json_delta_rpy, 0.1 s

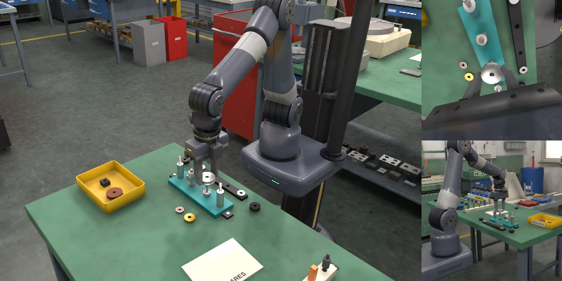R 479 75 906, 0 0 -100, -100 1 0, 45. Base. Camera 999 660 1475, -58 -64 -51, -74 67 1

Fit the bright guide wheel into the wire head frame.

{"arm": {"position": {"x": -0.1, "y": -0.1, "z": -2.8}, "grip": 0.32}}
